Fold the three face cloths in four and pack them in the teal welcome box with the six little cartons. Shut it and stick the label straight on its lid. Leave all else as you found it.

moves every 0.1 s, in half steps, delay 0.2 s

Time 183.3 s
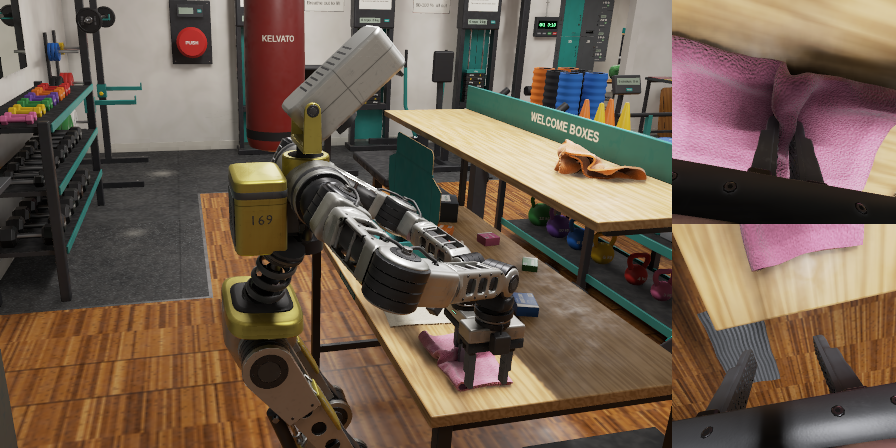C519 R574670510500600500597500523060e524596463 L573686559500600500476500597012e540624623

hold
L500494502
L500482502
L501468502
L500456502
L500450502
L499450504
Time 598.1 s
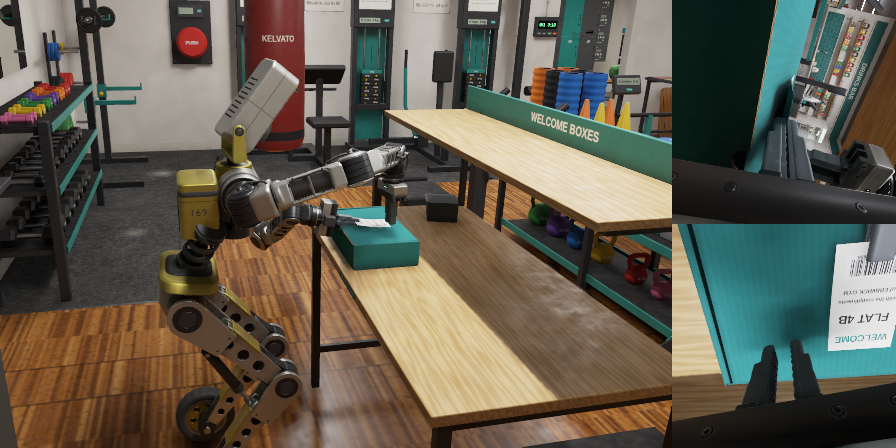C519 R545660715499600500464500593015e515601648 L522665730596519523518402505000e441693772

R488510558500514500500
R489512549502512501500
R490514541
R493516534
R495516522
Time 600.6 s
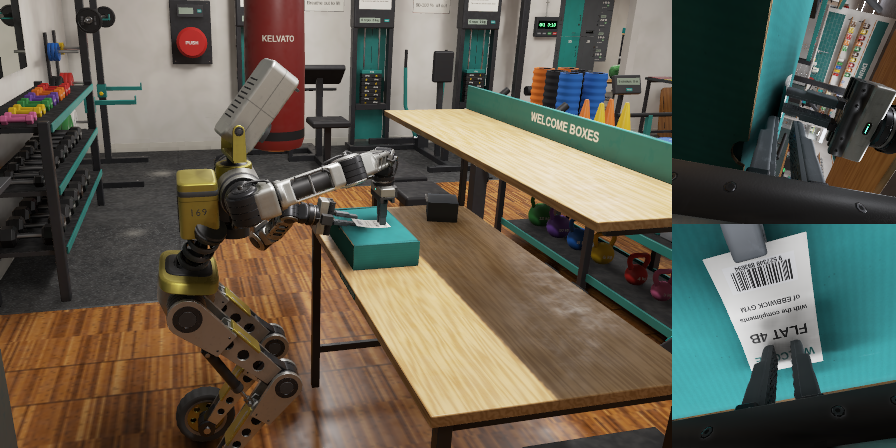C519 R541668735500600500477500597016e512608669 L520664729595519523519402505013e441694771

L484502498
L490502498
L496500499
hold
hold
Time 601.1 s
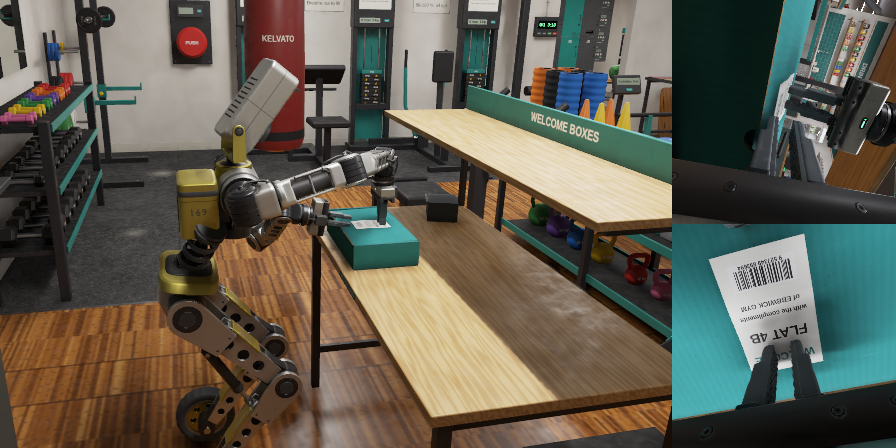C519 R541668735500600500477500597016e512608669 L515664729595519523518402504013e438695770

hold
L501494509499500504500
L503488520499500508500
L505484530497500512500
L508482538496500516505
L512480546496500516500
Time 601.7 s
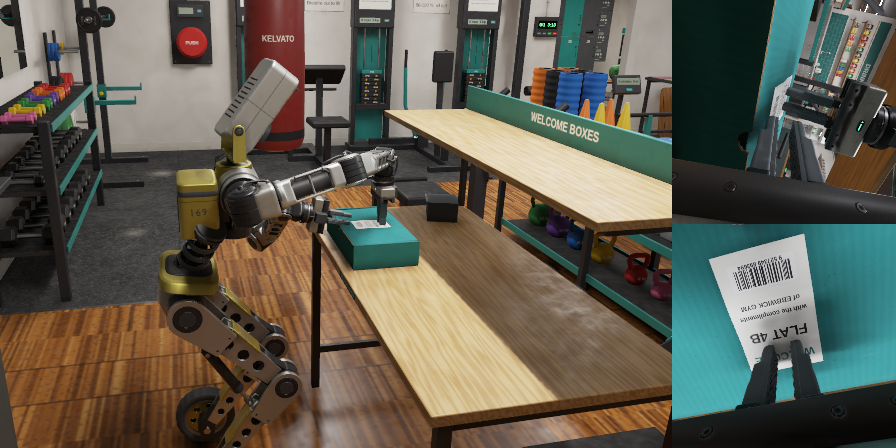C519 R541668735500600500477500597016e512608669 L515663730595522523521402505013e439694771

L517480550497500514510
L523482555497500514500
L526482558497500514504
L525484562497500514500
L523486565497500512504
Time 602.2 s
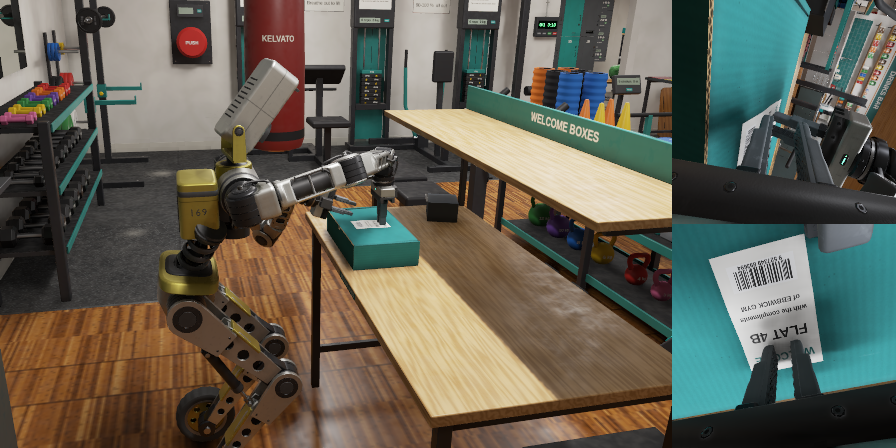C519 R541668735500600500477500597016e512608669 L519657743591535521534406508023e445691774

L524488570498498510500
L523488572499498508503
L522490574499500508500
L519490577499500508504
L514492577497500507500
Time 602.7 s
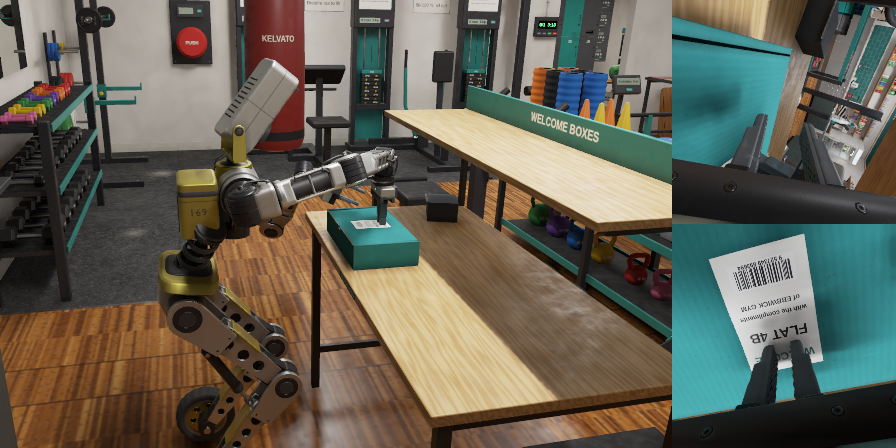C519 R541668735500600500477500597016e512608669 L525653760587545521543411510034e448686782

L508494577497500507505
L504496577e480488529
L501494578500500504504e479490526
L497496577
L494496573499498502500
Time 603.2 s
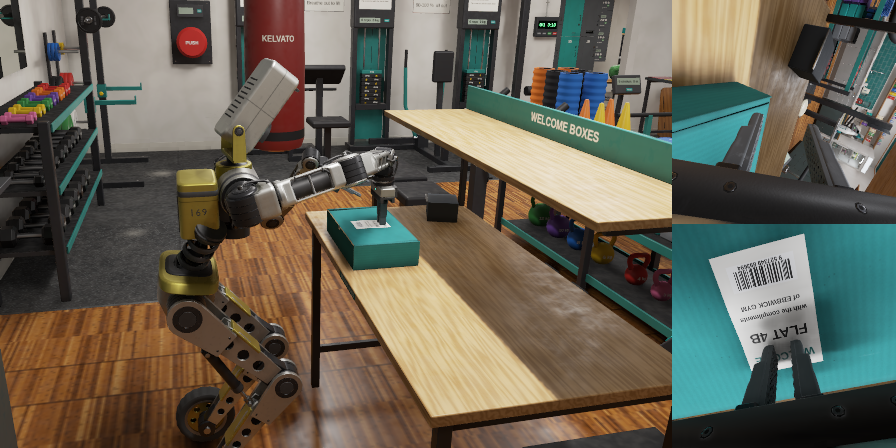C519 R541668735500600500477500597016e512608669 L528651781584551520549414512043e445681792

L493500560499498502500
L495500543499500502500
L497500523
L500502506499500502503
hold
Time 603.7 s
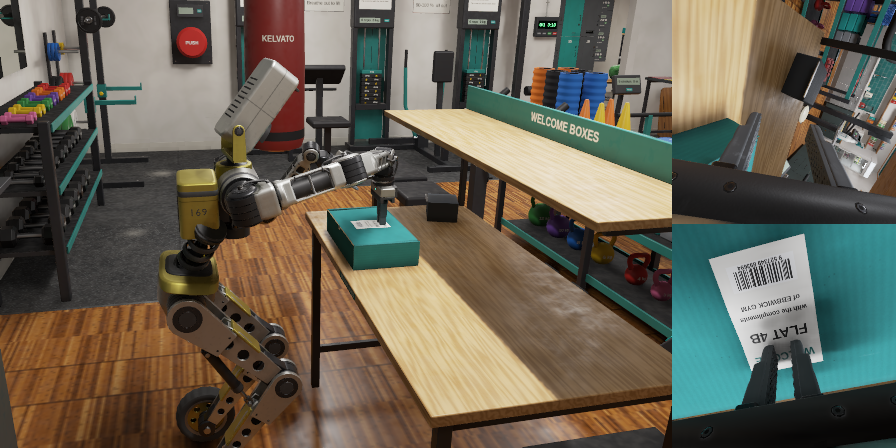C519 R541668735500600500477500597016e512608669 L527650798583553519551415512047e439678798

hold
hold
hold
R500502500500500500508
R498498499500500500516
R493496497
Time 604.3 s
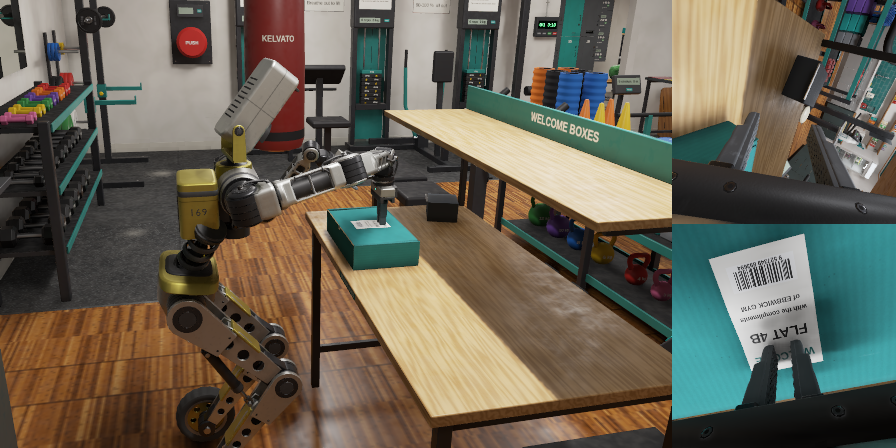C519 R541668735500600500477500597016e512608669 L527651799582553519552415513050e438678799

R484494496499500502504e497486490
R469496492
R459498490
R466502493
R478506495
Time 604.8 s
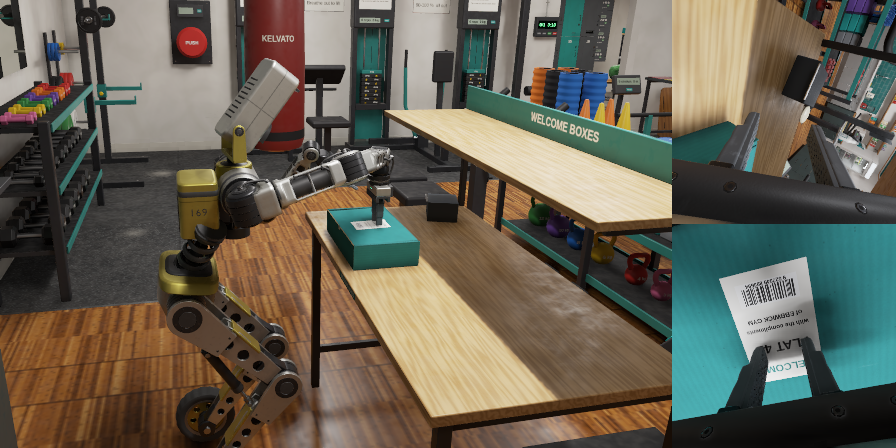C519 R536667734500600500477500597035e512605667 L527651799582553519552415513050e439678799

R490508498
R496508499
R500508500
hold
hold
R498502499
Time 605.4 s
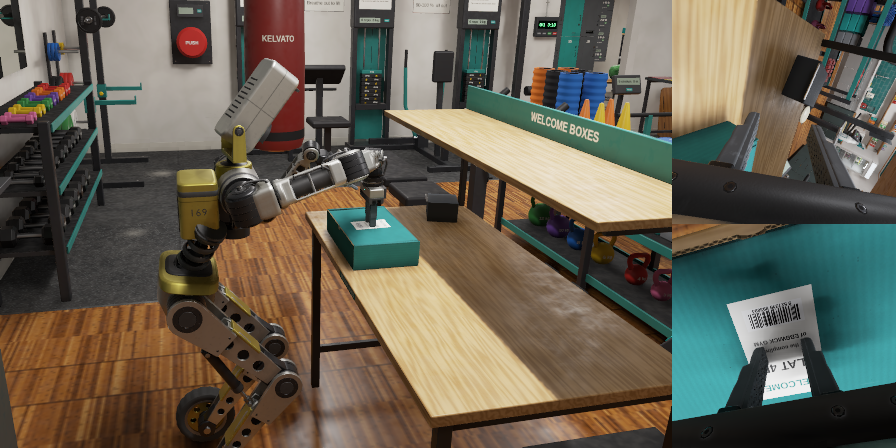C519 R532668733500600500477500597035e512604664 L527651799582553519552415513050e439678799

R498498499
R492494499
R484494498
R468496494
R459498490e499480482
R463502490
R476508495
